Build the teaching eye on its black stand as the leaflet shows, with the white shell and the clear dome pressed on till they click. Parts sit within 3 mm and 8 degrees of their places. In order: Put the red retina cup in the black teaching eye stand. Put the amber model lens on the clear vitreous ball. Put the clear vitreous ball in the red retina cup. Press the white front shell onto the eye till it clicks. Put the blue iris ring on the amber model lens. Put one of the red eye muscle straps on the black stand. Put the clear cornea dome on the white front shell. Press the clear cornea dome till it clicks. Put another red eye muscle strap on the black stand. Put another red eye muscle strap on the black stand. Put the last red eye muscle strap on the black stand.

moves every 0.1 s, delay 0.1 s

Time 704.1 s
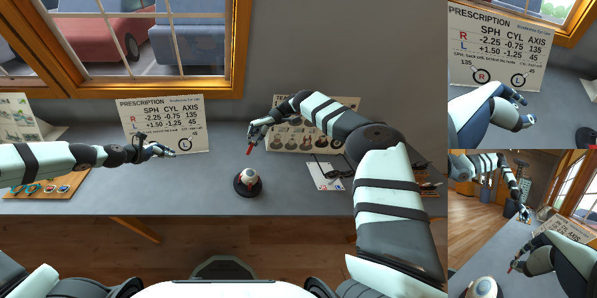C548 R532605352477583449403483517003t513529605i513551605m506538554r492535549e580555304 L451611345582556514539464415012t512478604i513443605m506464563r491467555e394533266 E500549

R505551499508489487500 L482503492509488511500
R500544494505492491500 L483508493508488511500
R495535490502496495500 L485514493508488511500
R496520492501499498500 L487521493509488511500
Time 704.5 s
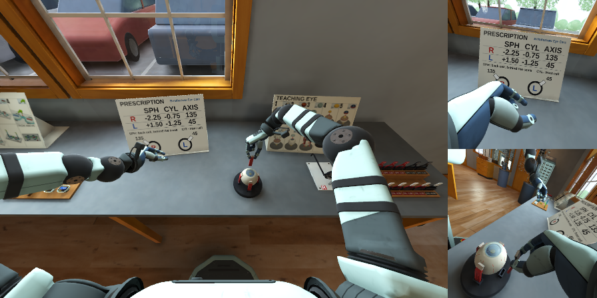C548 R534626352499589455400500501003t513529605i513551605m506538554r492535549e572560307 L442613343568565535558482420012t512478604i513443605m506464563r491467555e394531263 E500549

R498507496 L490522494508488511500
R500500498 L494515496505492507500
hold
hold
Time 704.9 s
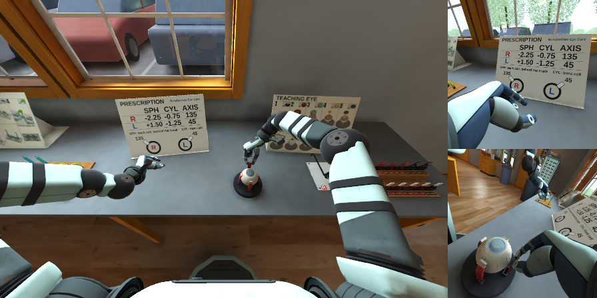C548 R533632350501590456400501500003t513529605i513551605m506538554r492535549e572561308 L437622341551569551571499429012t512478604i513443605m506464563r491467555e395535270 E500549

hold
hold
hold
L501499500
